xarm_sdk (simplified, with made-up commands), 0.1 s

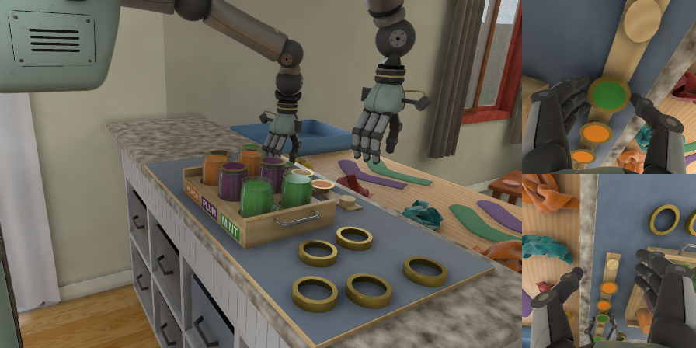R 664 -177 166, 0 0 -100, -98 -18 0, 79, tips 0 -49 145, 23 47 147, 0 48 147, -23 47 147. L 658 162 42, -2 -1 -100, 98 22 -2, 62, tips 0 41 145, 23 -37 147, 0 -39 147, -23 -37 147. Camera -21 -736 399, 52 78 -34, 84 -54 4
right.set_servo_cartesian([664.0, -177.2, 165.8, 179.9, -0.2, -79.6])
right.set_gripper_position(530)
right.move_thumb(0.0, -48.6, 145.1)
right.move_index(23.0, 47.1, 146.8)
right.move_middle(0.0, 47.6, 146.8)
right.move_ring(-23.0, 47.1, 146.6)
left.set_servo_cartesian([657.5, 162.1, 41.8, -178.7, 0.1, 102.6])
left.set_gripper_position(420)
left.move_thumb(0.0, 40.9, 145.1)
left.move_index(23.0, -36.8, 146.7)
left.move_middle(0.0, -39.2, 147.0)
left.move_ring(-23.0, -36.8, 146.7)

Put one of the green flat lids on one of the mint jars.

right.set_servo_cartesian([664.1, -177.0, 165.8, 179.9, -0.2, -79.6])
right.set_gripper_position(535)
right.move_thumb(0.0, -49.8, 145.0)
right.move_index(23.0, 46.9, 146.6)
right.move_middle(0.0, 48.0, 146.8)
right.move_ring(-23.0, 47.5, 146.6)
left.set_servo_cartesian([657.3, 161.9, 44.2, -178.7, 0.1, 102.6])
left.set_gripper_position(323)
left.move_thumb(0.0, 38.4, 144.9)
left.move_index(23.0, -36.5, 146.6)
left.move_middle(0.0, -36.2, 147.0)
left.move_ring(-23.0, -36.6, 146.6)
